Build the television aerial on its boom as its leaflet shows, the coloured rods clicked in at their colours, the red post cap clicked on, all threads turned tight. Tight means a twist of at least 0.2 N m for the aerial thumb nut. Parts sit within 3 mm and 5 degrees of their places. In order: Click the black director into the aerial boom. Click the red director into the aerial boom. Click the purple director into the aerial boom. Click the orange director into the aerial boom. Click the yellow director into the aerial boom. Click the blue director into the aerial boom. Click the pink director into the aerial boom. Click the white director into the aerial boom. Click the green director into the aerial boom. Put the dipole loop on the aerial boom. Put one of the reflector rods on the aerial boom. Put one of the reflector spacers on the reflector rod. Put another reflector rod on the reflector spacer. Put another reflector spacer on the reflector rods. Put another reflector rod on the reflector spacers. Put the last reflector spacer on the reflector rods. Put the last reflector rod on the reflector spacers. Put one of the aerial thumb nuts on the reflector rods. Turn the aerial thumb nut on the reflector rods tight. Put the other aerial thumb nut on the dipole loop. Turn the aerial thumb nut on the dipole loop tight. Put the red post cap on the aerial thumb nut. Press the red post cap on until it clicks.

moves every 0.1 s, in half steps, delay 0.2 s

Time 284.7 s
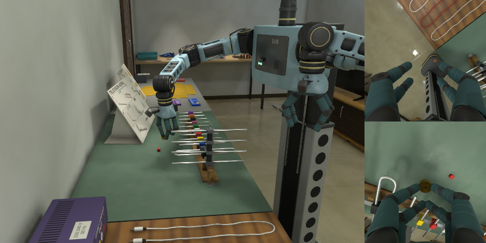C519 R483615544506600504443500582017t519484630i519517630m481506627r481494627e508543612 L579567437502600500418502557050t519533631i519467631m481467631r481533631e652532439

R555426443500406500500
R557432441500406500500
R557436441500406500500
R557440439500406500500
R557444441500406500500
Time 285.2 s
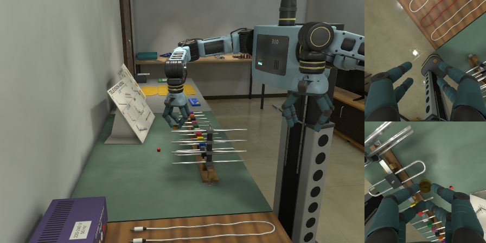C519 R494600533503600507405500532017t519484630i519517630m481506627r481494627e506536603 L579567437502600500418502557050t519533631i519467631m481467631r481533631e652532439

R557448441500406500500
R557450443500406500500
R555454443500406500500
R555460444500406500500
R553464446500406500500
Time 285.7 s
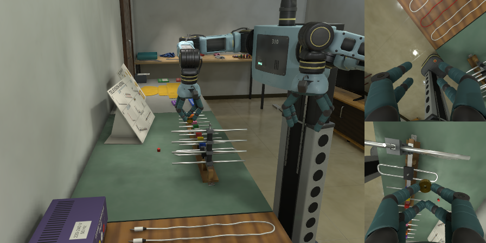C519 R504589520497600508405500469017t519484630i519517630m481506627r481494627e507531593 L579567437502600500418502557050t519533631i519467631m481467631r481533631e652532439

R550472450500408500500
R544480454498410500500
R537490463498418500500
R528502474498430500500
R517512485500454500500
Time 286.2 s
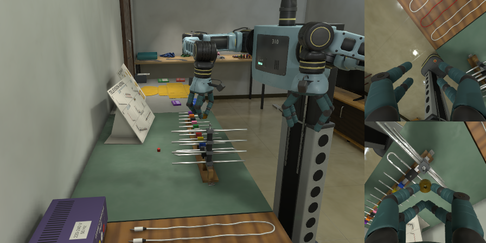C519 R514582509493600505442500419017t519484630i519517630m481506627r481494627e510527583 L579567437502600500418502557050t519533631i519467631m481467631r481533631e652532439

R511520493500474500500
R504518498
hold
hold
hold
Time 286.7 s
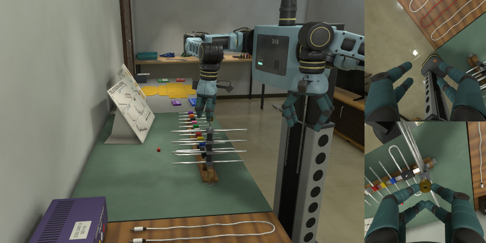C519 R517584505492600503471500404017t519484630i519517630m481506627r481494627e512528580 L579567437502600500418502557050t519533631i519467631m481467631r481533631e652532439

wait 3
R502500504
R504502504
R504506504
R504510504
R502512504
R502514502
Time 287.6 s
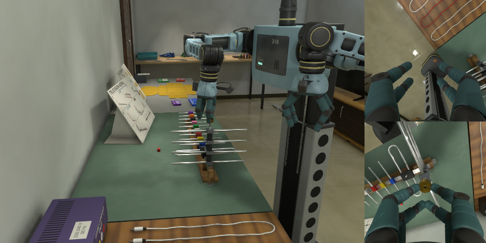C519 R518585505492600503471500404017t519484630i519517630m481506627r481494627e512528580 L579567437502600500418502557050t519533631i519467631m481467631r481533631e652532439

R502514502
R502514502
R502514504
R502514504
R502514504
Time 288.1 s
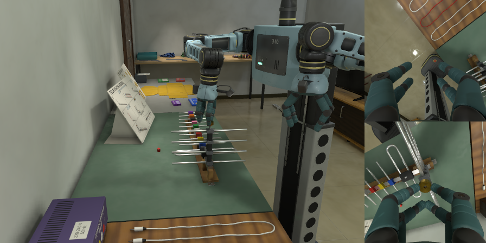C519 R518588505492600503471500404017t519484630i519517630m481506627r481494627e512530580 L579567437502600500418502557050t519533631i519467631m481467631r481533631e652532439

R502514502
R500512502
R500510502
R502508502
hold
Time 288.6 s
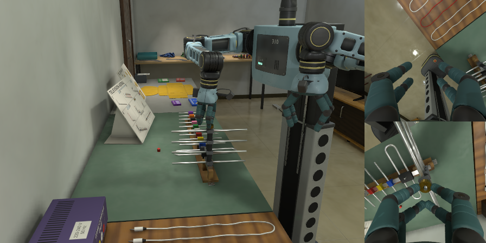C519 R518591505492600503471500404017t519484630i519517630m481506627r481494627e512531580 L579567437502600500418502557050t519533631i519467631m481467631r481533631e652532439

hold
R502498502
hold
hold
hold
hold
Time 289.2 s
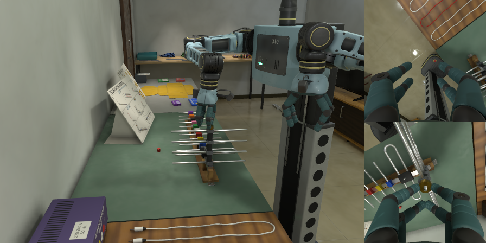C519 R518592505492600502471500404017t519484630i519517630m481506627r481494627e512531580 L579567437502600500418502557050t519533631i519467631m481467631r481533631e652532439

hold
R503500506500526500500t500517494i500473487m500486493r500513493
R505502510500554500500t500518492i500471485m500484491r500515491
R509502515500594500500i500470485r500516491
R513502517500622500500t500519492
R517500517500642500500
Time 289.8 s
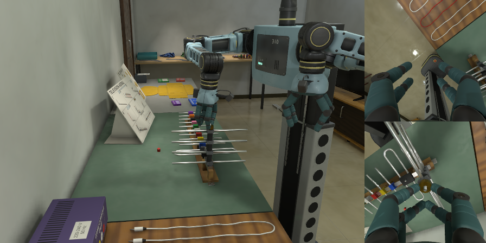C519 R518592506493600504456500410017t518484630i519517630m481505627r481495627e512531580 L579567437502600500418502557050t519533631i519467631m481467631r481533631e652532439

R521500514500650500500
R523500510500654500500
R524500506500654500500
R524500500500656500500
R524500496500656500500
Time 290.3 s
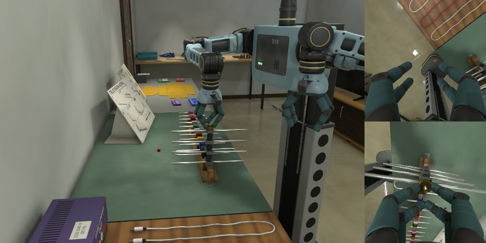C519 R522592508499600508401500484017t518484630i519517630m481505627r481495627e512533580 L579567437502600500418502557050t519533631i519467631m481467631r481533631e652532439

R523500492500656500500
R519500488500654500500
R515500483498654500500
R512500481498654498500
R506500480498656498500
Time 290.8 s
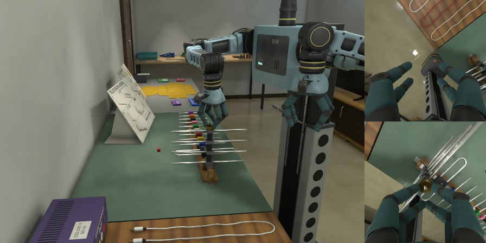C519 R526592507506600505436500577017t518484630i519517631m481505627r481495627e512535580 L579567437502600500418502557050t519533631i519467631m481467631r481533631e652532439

R502500480500656498500e504518498
R496500480500656498500
R492500481500654500500
R487500485500654500500
R485500487498654500500
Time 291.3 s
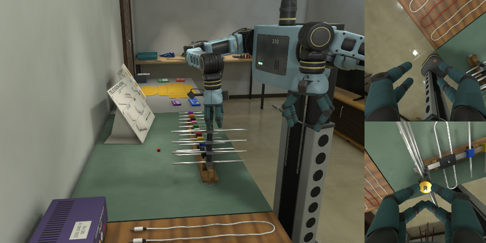C519 R526592502508600497535500594017t518484630i519517631m481505627r481495627e513538580 L579567437502600500418502557050t519533631i519467631m481467631r481533631e652532439

R483500490498656500500
R480500496498656500500
R478500500498656500500
R478500504500656500500
R479500510500656500500
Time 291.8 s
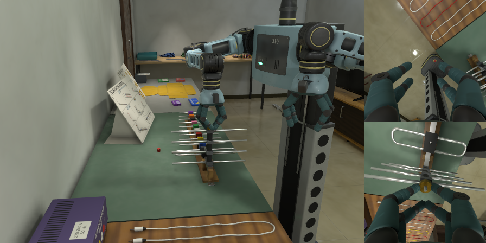C519 R523592499501600492599500516017t518484630i519517631m481505627r481495627e513539580 L579567437502600500418502557050t519533631i519467631m481467631r481533631e652532439

R481500514498652500500
R487500515498632500500
R489500515498604500500
R495500512500568500500
hold
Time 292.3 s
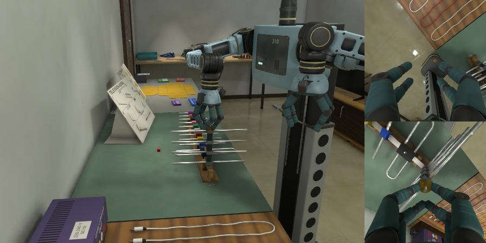C519 R519592501494600494568500426017t518484630i519517631m481505627r481495627e513541580 L579567437502600500418502557050t519533631i519467631m481467631r481533631e652532439

hold
hold
hold
hold
Rt500514494i500476489m500488493r500512493
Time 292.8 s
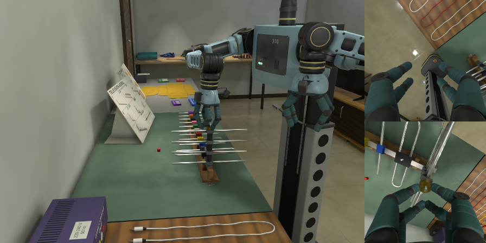C519 R518592502493600496550500413018t518483630i519518631m481506627r481494627e513542580 L579567437502600500418502557050t519533631i519467631m481467631r481533631e652532439

Rt500505498i500492497m500496498r500504498
Rt500499500i500501500m500501500r500499500
Rt500497500i500503500m500503500r500497500
Rt500495500i500504500m500504500r500496500
hold
Rt500499500m500506501r500494501
Rt500500501m500509502r500492502
R502500502500496500500t500499500m500510503r500491503
R504500498500474500500t500499500m500508503r500492503
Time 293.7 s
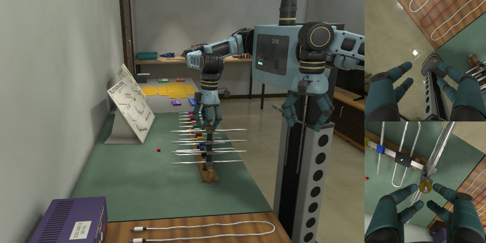C519 R518592502493600496550500413027t518479630i519522631m481512627r481488627e513542580 L579567437502600500418502557050t519533631i519467631m481467631r481533631e652532439

R506500495498444500500t500499500m500506502r500494502
R513500493498406500500
R517500491498374500500m500502501
R521500494500354502500
R522500496500344502500
